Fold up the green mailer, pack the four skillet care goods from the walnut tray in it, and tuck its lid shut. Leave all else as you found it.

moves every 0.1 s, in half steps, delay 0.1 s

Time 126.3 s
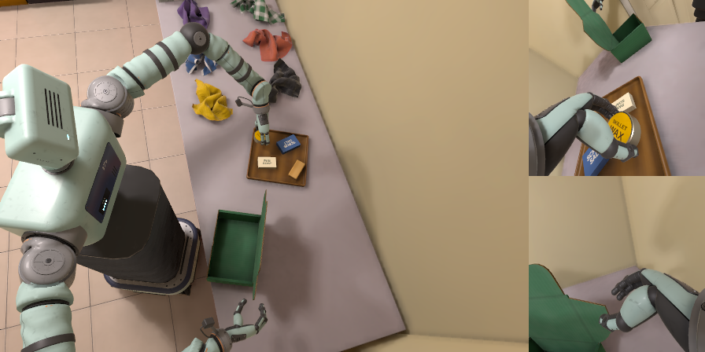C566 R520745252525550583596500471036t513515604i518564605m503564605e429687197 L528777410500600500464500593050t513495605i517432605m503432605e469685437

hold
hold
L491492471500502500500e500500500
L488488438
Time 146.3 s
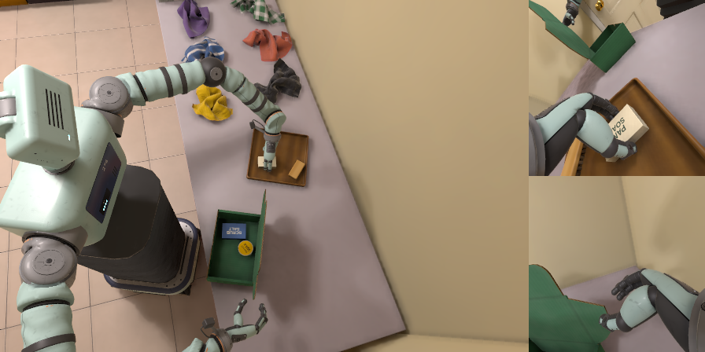C566 R520745252525550583596500471036t513515604i518564605m503564605e429687197 L535791388500600500497500600043t513490604i518435605m504434605e482701420

L498492500
L498472500t501486498i500510499m500506499
L498450502t501486498
L496438500
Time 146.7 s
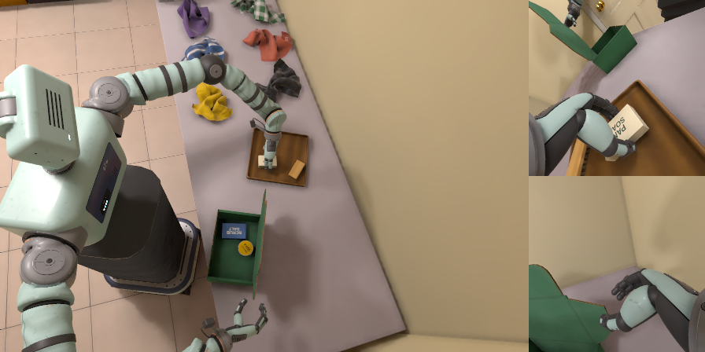C566 R520745252525550583596500471036t513515604i518564605m503564605e429687197 L535787388501600500497500600042t513489605i518435605m504434605e482699421

L496440500
L498462500
L498486500
hold
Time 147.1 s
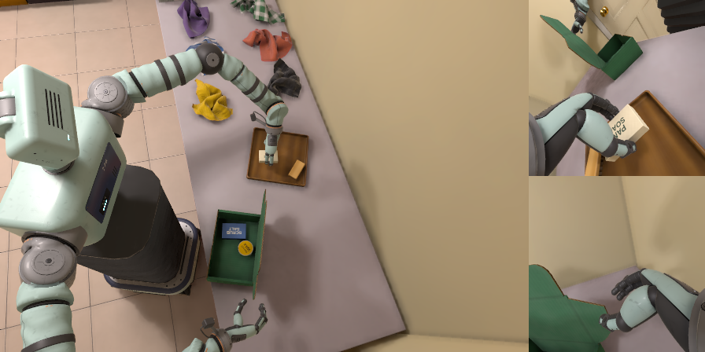C566 R520745252525550583596500471036t513515604i518564605m503564605e429687197 L535777388501600500497500600042t513489605i518435606m504435605e480690423

hold
hold
hold
L484490476500498500500
L469484449500496500500
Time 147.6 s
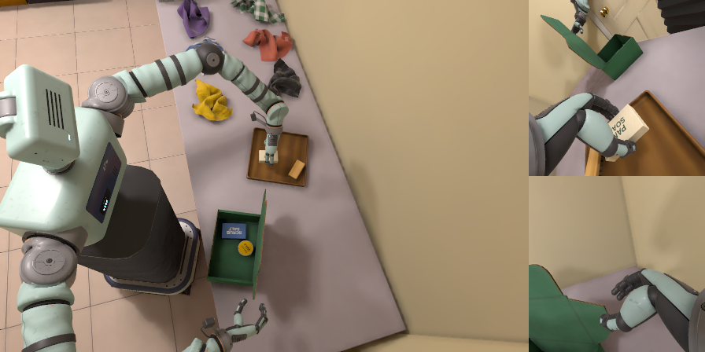C566 R520745252525550583596500471036t513515604i518564605m503564605e429687197 L535777388500600500497500600042t513489605i518435606m504435605e480690423

L458480425500492500500e501460490
L448476406500490500500e506454481
L444474398500490500500e507456471
L445476396500490500500
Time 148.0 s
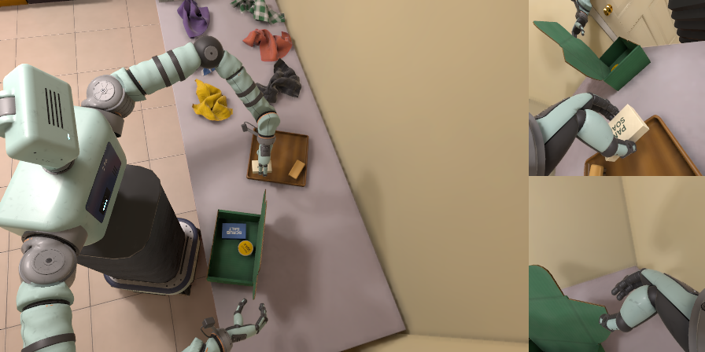C566 R520745252525550583596500471036t513515604i518564605m503564605e429686197 L527774373500600501491499600042t513489605i518435606m504435605e480681422

L451478394498490500500
L459482391498490502500
L470486386500490502500
L478490383500490500500
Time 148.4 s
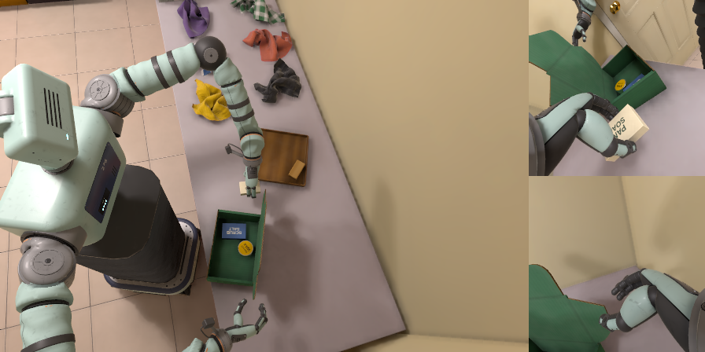C566 R520745252525550583596500471036t513515604i518564605m503564605e429686197 L516770348500600501483499599042t513489605i518435606m504435605e483673410

L486494382498490500500
L492496383498490500500
L494496385498490498500
L494496385498490498500
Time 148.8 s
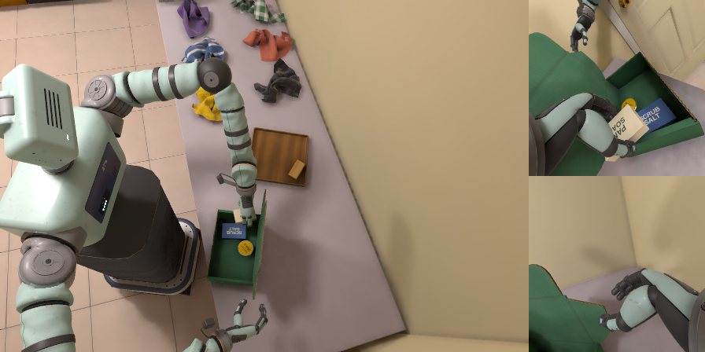C566 R520745252525550583596500471036t513515604i518564605m503564605e429686197 L513769322499600501475499597042t513489605i518435606m504435605e487670387

L494496385498490500500
L494496389498490500500
L494498407498492498500
L497500431498494498500
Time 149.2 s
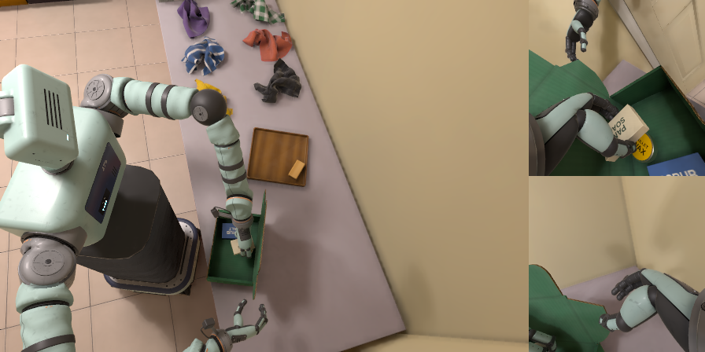C566 R520745251525550583596500471036t513515604i518564605m503564605e429686197 L512769296499600501468499595042t513489605i518435606m504435605e484671362

L498510458t502485498i499510498m500505499
L498524480498498500500
L499546494
L500564502
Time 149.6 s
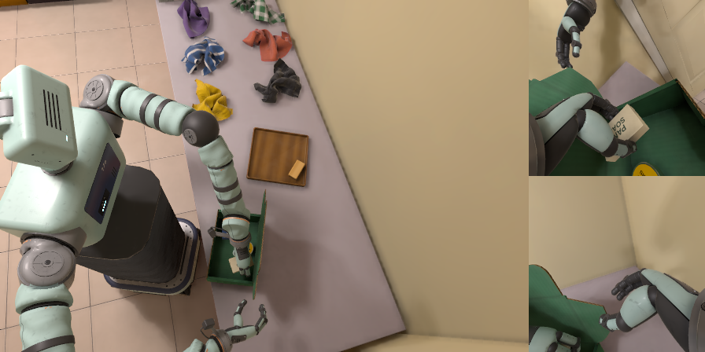C566 R520745251525550583596500471036t513515604i518564605m503564605e429686197 L512772285499600500465499594042t513489605i518435605m504435605e481675352

L500564504
L498556502
L498544502500500498500
L496532504
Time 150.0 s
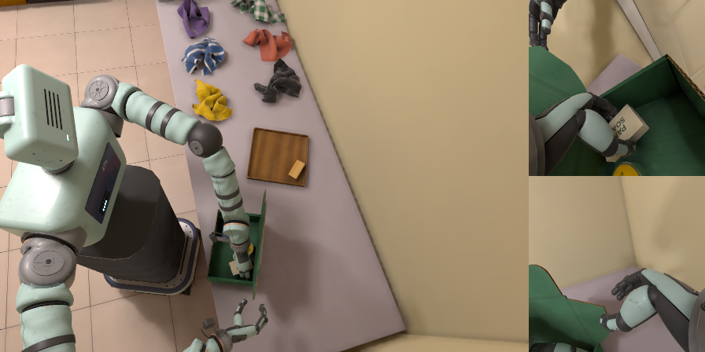C566 R521745252525550583596500471036t513515604i518564605m503564605e429686197 L512787285499600500465500594042t514489605i518435605m504435605e483688351

L498516504
hold
hold
L498496502
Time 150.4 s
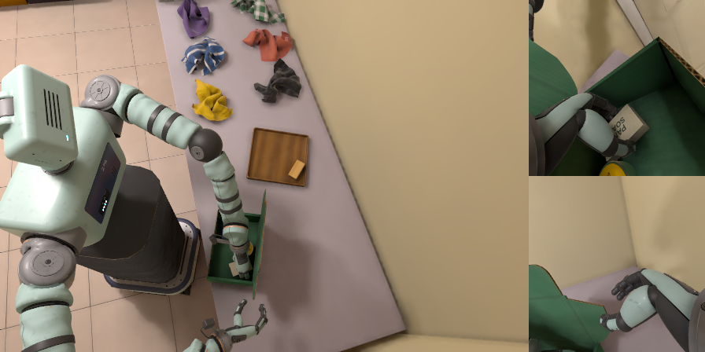C566 R520745251525550583596500471036t513515604i518564605m503564605e429686197 L512792285500600500465500594042t514489605i518435605m504435605e483693351

hold
Lt500493499i500505499m500502499
Lt501500500i500501500m500501500
Lt500501500i500499500m500499500
Lt500501500i500498500m500498500
Lt500501500i500498500m500497500
Lt500502500i500497500m500497500
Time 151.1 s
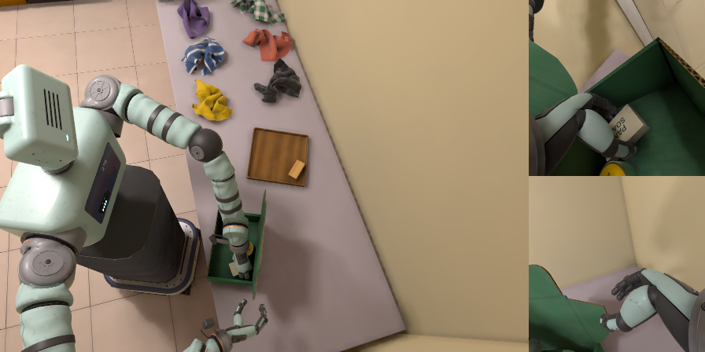C566 R520745252525550583596500471036t513515604i518564605m503564605e429686197 L512791285500600500465500594046t514492605i518433605m504433605e483693351

Lt499504500i500494500m500494500
Lt499502500
Lm500497500
hold
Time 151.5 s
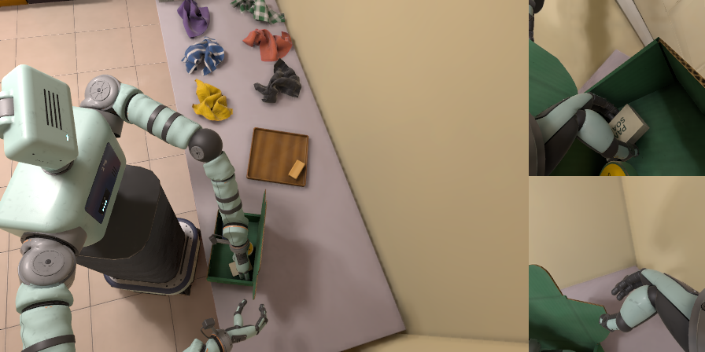C566 R520745251525550583596500471036t513515604i518564605m503564605e429686197 L512791285500600500465500594054t513494605i518428605m504428605e483693351

L498482502
L498454502
L498428504
L498414504
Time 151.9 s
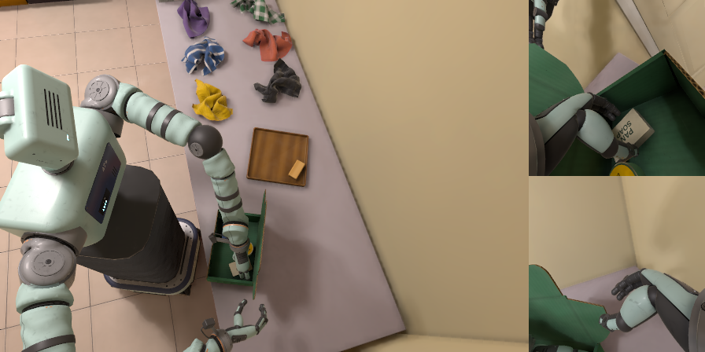C566 R520745251525550583596500471036t513515604i518564605m503564605e429686197 L512785285500600500465500594054t513494605i518427605m504428605e483689351

L497422506
L497444512500498500500
L499466526500496500500
L499484546500494502500
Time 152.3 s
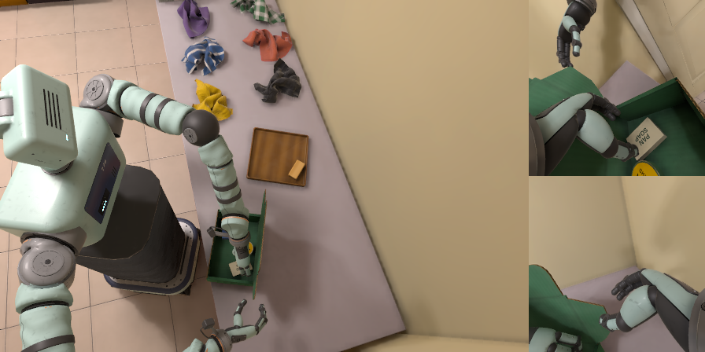C566 R520745251525550583596500471036t513515604i518564605m503564605e429686197 L512771286501600500464500593054t513494605i518427605m504428605e481674352

L498492572500490502500
L496494600500486500500
L495496622500482500500e516478592
R497496506500502500500 L494496632500480500500e510480600
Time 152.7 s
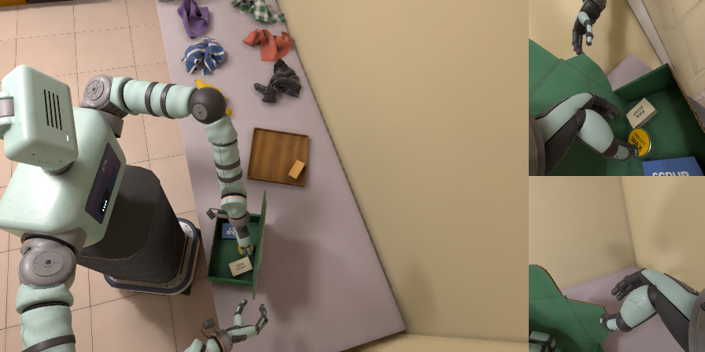C566 R521745251525550583596500471036t513515604i518564605m503564605e429686197 L512769304500600500455500589054t513494605i518427605m504428605e485669366

L496496632502480500500e503484603
R496496502500500500500 L496496632502480502500e497492608
L503498625502480502500e489494601
L516500616502480500500e485498587
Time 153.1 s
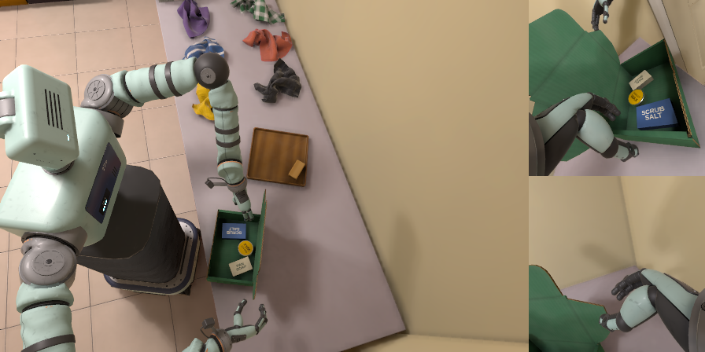C566 R520745251526550583596500470036t513515604i518564605m503564605e429687197 L511769333500600500442500581054t513494605i518427605m504428605e486665390

L533502604500482500500e485502571
R500496504 L553502590500482500500e488510553
L574506580502482500500
L593508574502480500500
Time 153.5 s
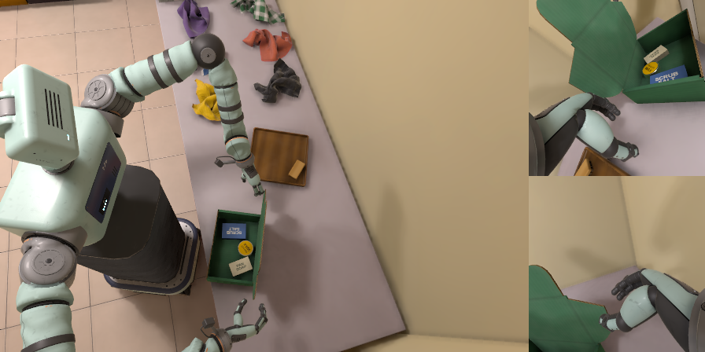C566 R520745252526550583596500470036t513515604i518564605m503564605e429687197 L521770354500600500431500572054t513494605i518427605m504428605e482666407

L603506569500480500500
L610506568500480498500
L608508568502480498500
L604508565500480498500
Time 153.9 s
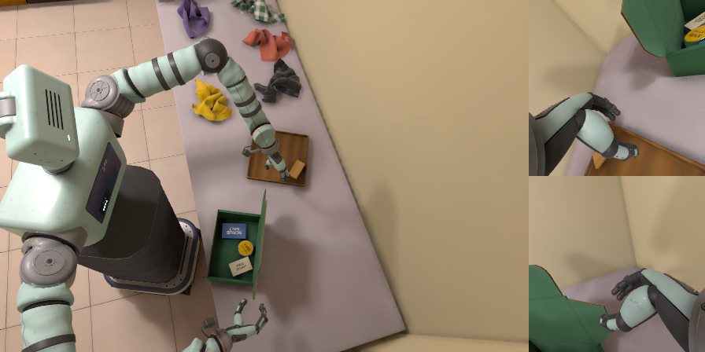C566 R521745252526550583595500470036t513515604i518564605m503564605e429687197 L544772370499600500421499561054t513494605i518427605m504428605e483673410

L591508554500484498500
L568510541500488498500
L543516527500490498500
L523526512
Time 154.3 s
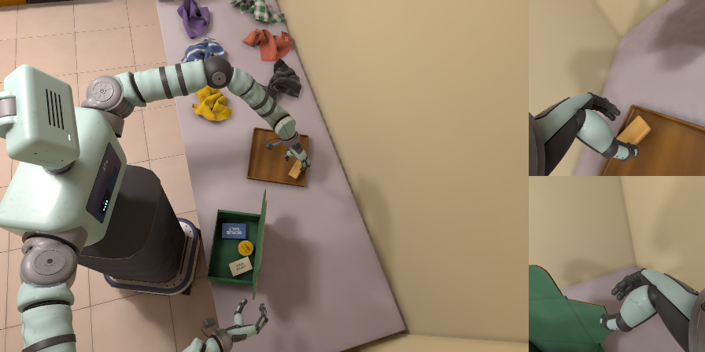C566 R521745252526550583595500470036t513515604i518564605m503564605e429687197 L562775381499600500415499552054t513494605i518427605m504428605e487684406

L510524505
hold
hold
hold
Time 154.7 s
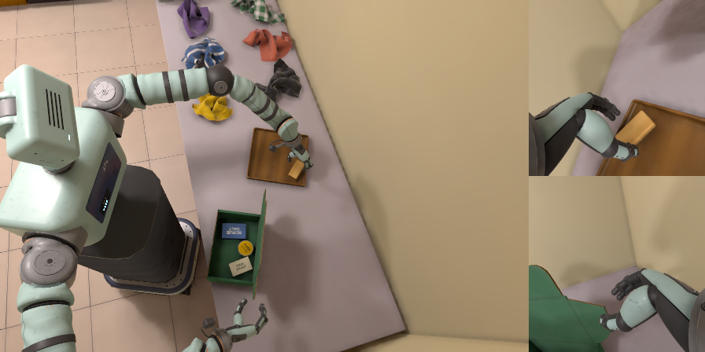C566 R520745252526550583596500470036t513515604i518564605m503564605e429687197 L565779382499600500414500551054t513494605i518427605m504428605e488691404

hold
L497520494500500498500t500498500i500501500m500501500
L497544486t500493500i500504500m500502500
L497550490t500499500i500501500m500501500
L496542498t500494500i500505500m500503500
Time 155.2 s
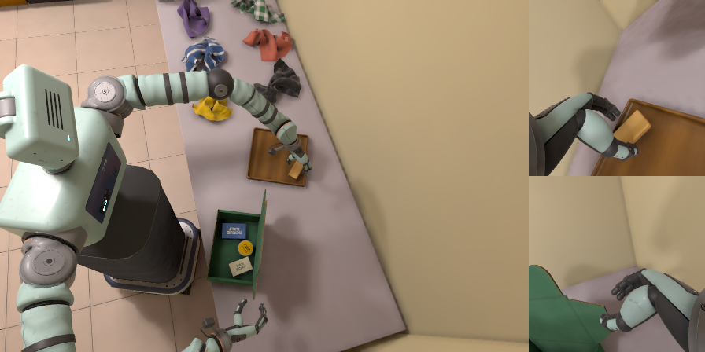C566 R520745252526550583596500470036t513515604i518564605m503564605e429687197 L565784380500600500414500551051t513492605i518429605m504428605e489695403

L496524502t500501500i500501500m500501500
L498506502
Li500498500
hold
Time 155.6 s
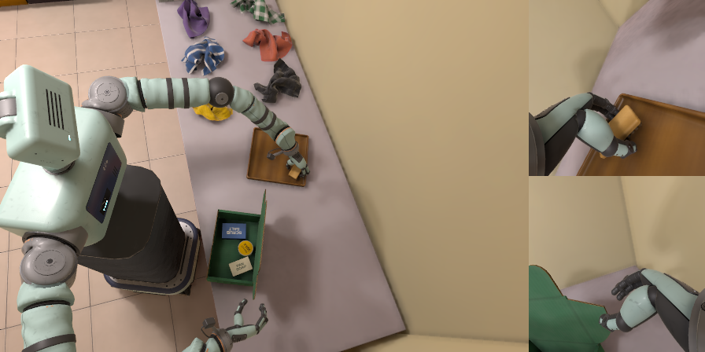C566 R521745252526550583596500470036t513515604i518564605m503564605e429687197 L565791380500600500414500551047t513490605i518431605m504431605e489701402

R498498502 Lt500498500i500503500m500503500
Lt500495500i500505500m500505500
Li500505500m500505500
Lt500496500i500505500m500505500
Lt500496500i500505500m500505500
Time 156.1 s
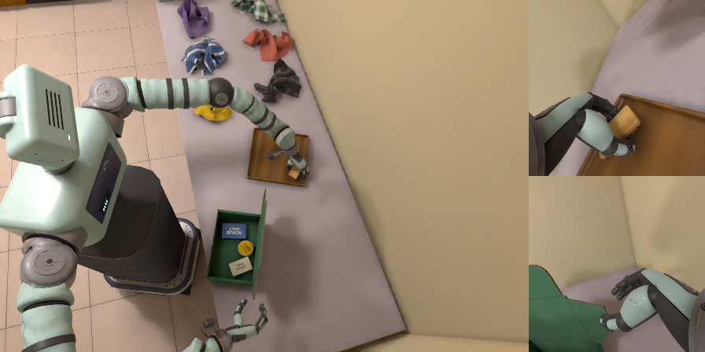C566 R520745252526550583596500470036t513515604i518564605m503564605e429687197 L565791380500600500414500551041t513488605i518434605m504434605e489702402

Lt500496500i500505500m500505500
Lt499501500i500502500m500502500
Lt500490498i500505499m500502499
Lt501479495i500511497m500505498
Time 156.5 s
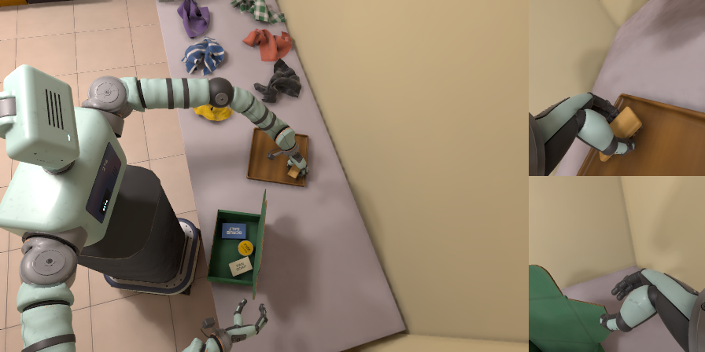C566 R520745252526550583596500470036t513515604i518564605m503564605e429687197 L565791380500600500414500551036t513487605i518438606m504438606e489702402

Lt502471491i499516495m500508497
L496492502t502479494i499515496m500507498
L496470502t502478493i499517495m500510497
L498448500i500518495
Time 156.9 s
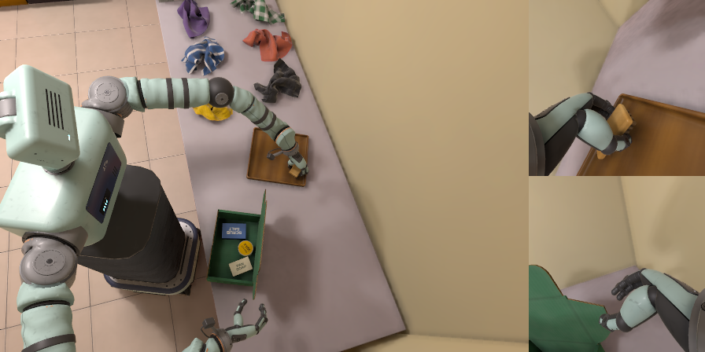C566 R520745252526550583596500470036t513515604i518564605m503564605e429687197 L565790380500600500414500551025t513479603i517441605m504440604e489701402

L498440502
L496440502t502476492m500509498
L496462502
L498486500
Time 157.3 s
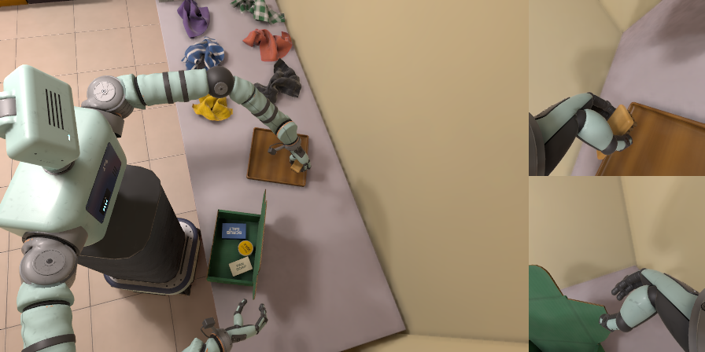C566 R520745252526550583596500470036t513515604i518564605m503564605e429687197 L565779380501600500414500551025t513480604i518443605m503442605e488690403

hold
hold
hold
L496496502
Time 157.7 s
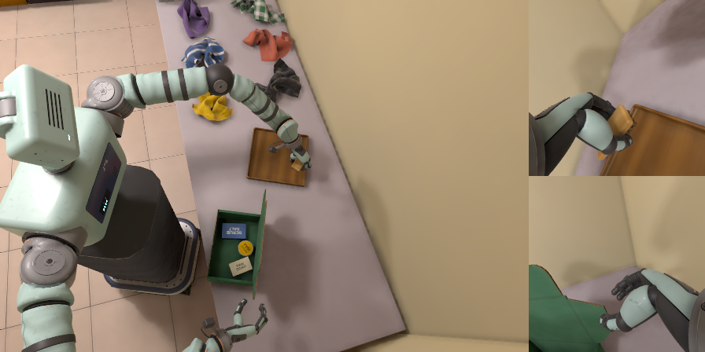C566 R520745252525550583596500470036t513515604i518564605m503564605e429687197 L565777380500600500414500551025t513480604i518443605m503442605e488689403

L483494494
L458490479
L431486465500498500500
L407482450500496500500
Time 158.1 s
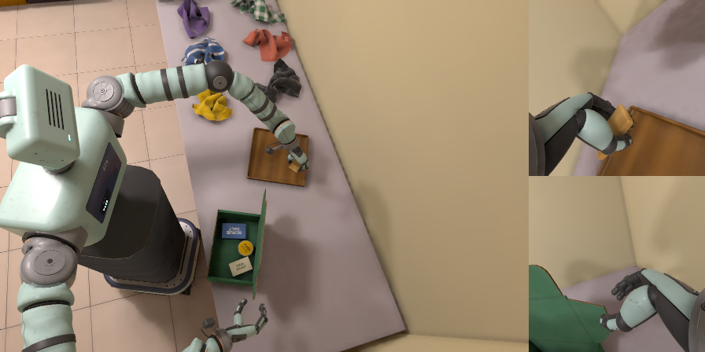C566 R520745252525550583596500470036t513515604i518564605m503564605e429687197 L561777378500600500414500551025t513480604i518443605m503442605e488685404

L393480443
L390480440500498500500e488440485
L390482440500496502500e490452483
L392482438e490470499
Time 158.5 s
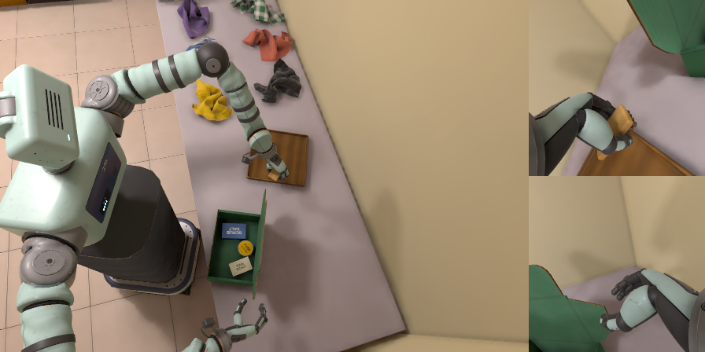C566 R520745252526550583596500470036t513515604i518564605m503564605e429687197 L539773366502600500413501549025t513480604i518443605m503442605e484670405

L396484433500498502500e495490506
L403486423500496502500e504510500
L419488411500496502500e515520473
L436492399e521514434
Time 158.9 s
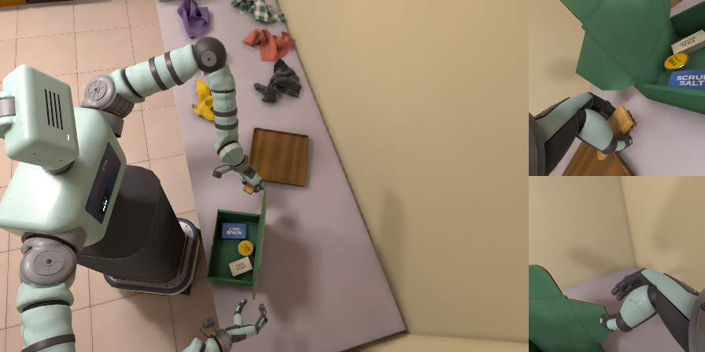C566 R520745252526550583596500470036t513515604i518564605m503564605e429687197 L516770350501600500411501546025t513480604i518443605m503442605e483668405

L452494386500498500500e520508404
L464496380498496500500e513508391
L470496380498496502500e502506384
L470496380
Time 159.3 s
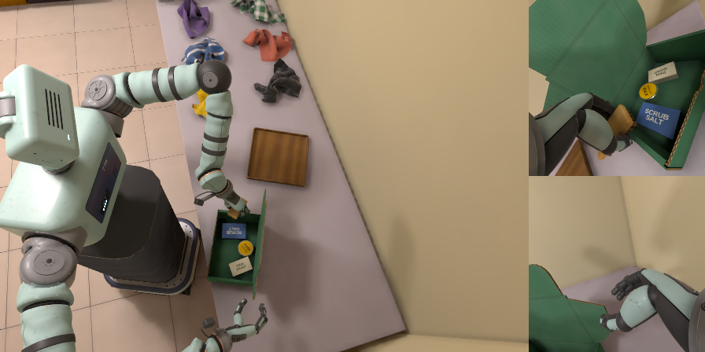C566 R520745252525550583596500470036t513515604i518564605m503564605e429687197 L505769325501600501410500544025t513480604i518443605m503442605e487670385

L471498390498498500500
L475498409
L485502436498498498500
L490514461
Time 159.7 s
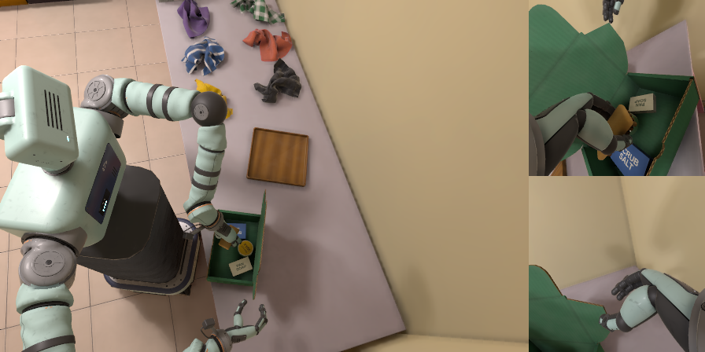C566 R520745251526550583596500470036t513515604i518564605m503564605e429687197 L500769301500600501409500542025t513480604i518443605m503442605e485673363

L494534481e506550485
L498554496e514572501
L500564502e516586516
L500564504e511582513
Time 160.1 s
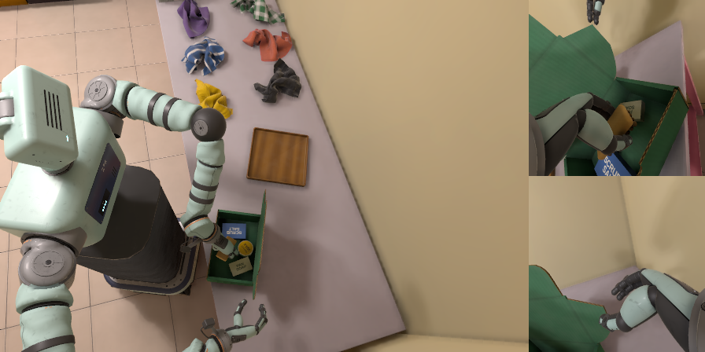C566 R520745251526550583596500470036t513515604i518564605m503564605e429687197 L498777295500600500409500541025t513480604i518443605m503442605e486683359

L498556504500500500500
L496542502t503476492m501510496
L498524502e500536504
L498508504
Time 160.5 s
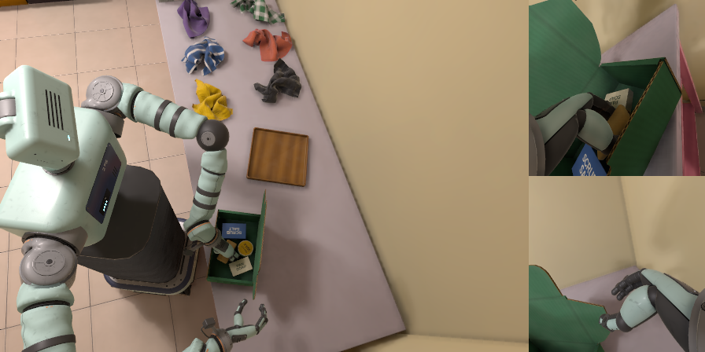C566 R520745252526550583596500470036t513515604i518564605m503564605e429687197 L499790295500600501409500541025t513480604i518443605m504442605e487697360

L500500504
hold
hold
hold
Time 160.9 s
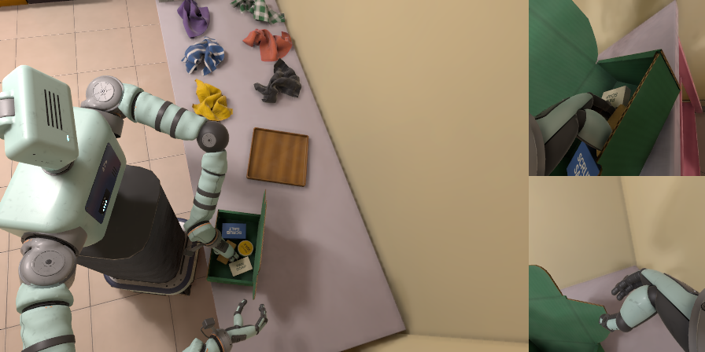C566 R520745252525550583596500470036t513515604i518564605m503564605e429687197 L499792295500600500409500541025t513480604i518443605m504442605e487699361

hold
L498496504
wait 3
Lt501487497i500508498m500505499
L498498502t499500500i500501500m500501500
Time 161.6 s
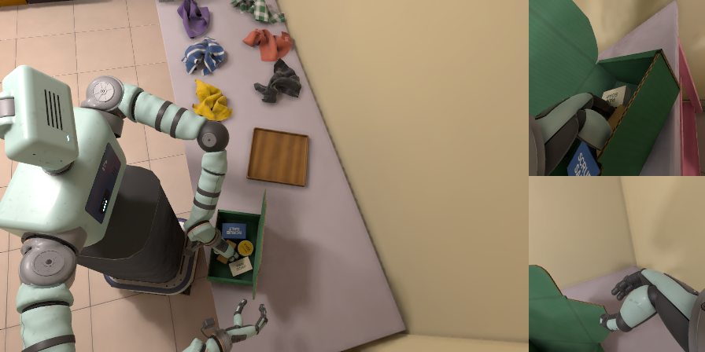C566 R520745252526550583596500470036t513515604i518564605m503564605e429687197 L499792295500600500409500541025t513480604i518443605m504442605e487699361

Lt500501500i500499500m500499500
Lt500501500i500498500m500498500
Lt500501500i500498500m500498500
Lt500502500i500497500m500497500
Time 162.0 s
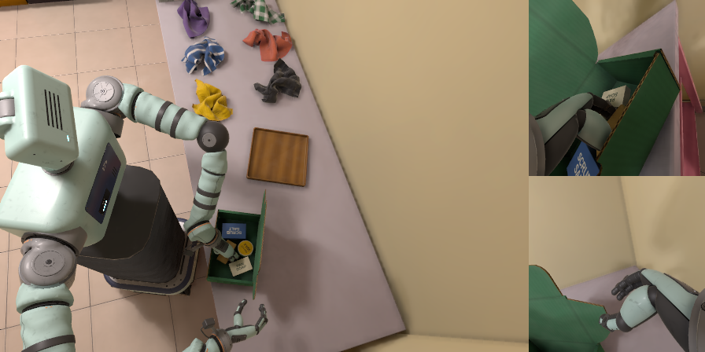C566 R520745252526550583596500470036t513515604i518564605m503564605e429687197 L499792295500600500409500541030t513483604i518441605m504440605e487699361

Lt500508500i500492500m500492500
Li500492500
Li500494500m499494500
hold
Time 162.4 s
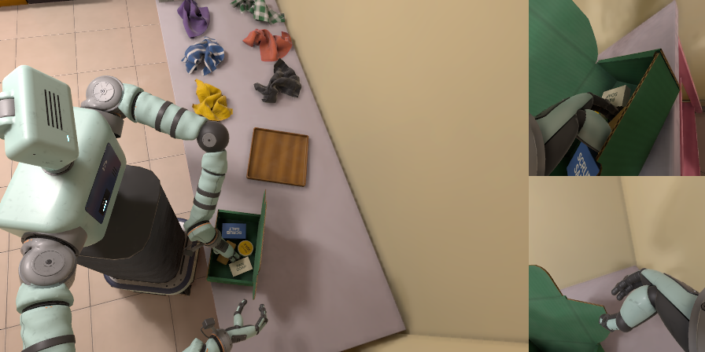C566 R520745252526550583596500470036t513515604i518564605m503564605e429687197 L498792295500600500409500541044t513489604i518433605m504433605e487699361

hold
hold
R497486506494498499500 L500486502
R499470508486496497500 L500468502
R497460514480494496500e483510492 L500454502e500484502
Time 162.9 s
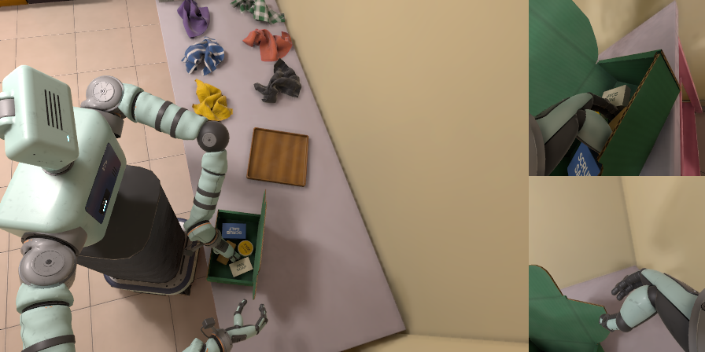C566 R520744252525552582596500471036t513515604i518564605m503564605e429686197 L499791295500600500409500541047t513491604i518432605m503431605e487698361

R497440514470492497500e475516489 L500442502e502454504
R499412514454492493500 L504422500
R499404524449490491500 L504422502500504498500
R500412536449492491500 L503444510500508498500
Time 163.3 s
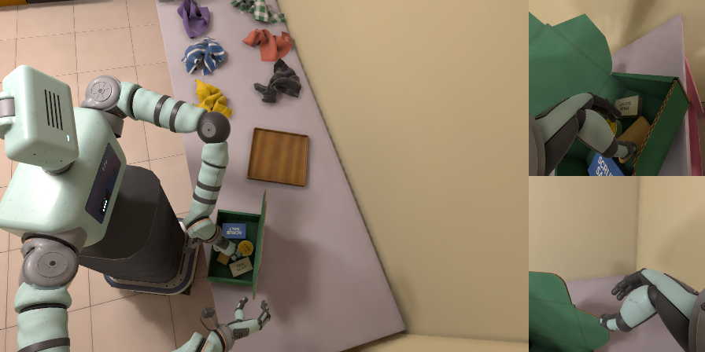C566 R521732253523569569597490478036t513515604i518564605m503564605e424686195 L499778295500600500409500541047t513491604i518432605m503431605e488688363

R503432551452494493500 L502466520501516494500
R504452561458498496500 L505482531503528490500
R504470575460502496500 L508494543505540486500
R506486593460506494500 L507498553506552483500e508492561
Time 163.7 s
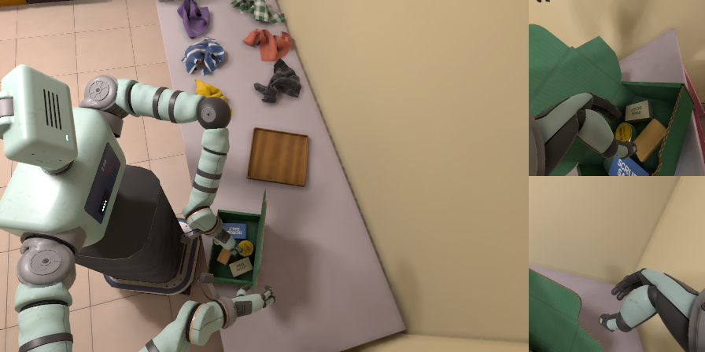C566 R521717262525588541597478488036t513515604i518564605m503564605e431680199 L501770299505600501415504553047t513491604i518432605m503431605e488681369

R507496609461510492500e611490572 L506498559506556481500
R507500621461510492500e619484595 L508498561504558480500
R506500611465510492500e606482606 L508498561504558482500
R505500589471508493500 L508498561506558481500
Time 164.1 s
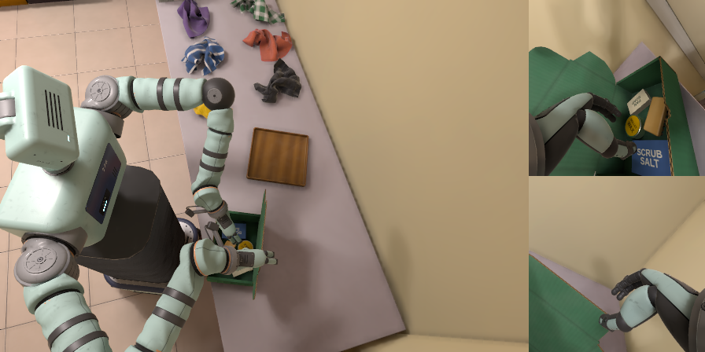C566 R524717284531594512595470490036t513515604i518564605m503564605e455677214 L503770310520598500446512583047t513491604i518432605m503431605e490679385

R500500556480506496500 L508500559506558481500
R498498522 L508498559506556481500
L507498553506552483500
L506498543506544485500
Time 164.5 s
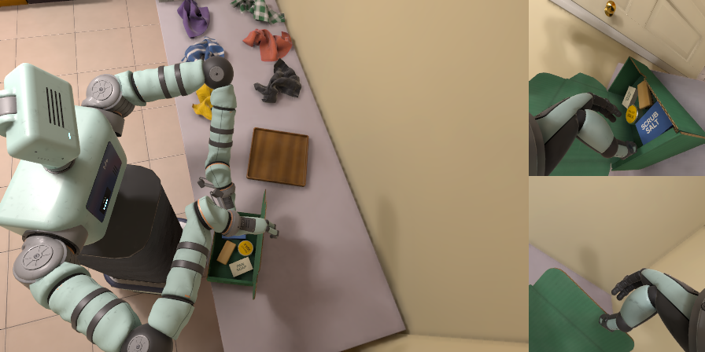C566 R525717297534594496593466490036t513515604i518564605m503564605e466675229 L506770324533594492489513599047t513491604i518432605m503431605e487679403

L503498528503530490500
L501498512
L500498502500502500500
hold
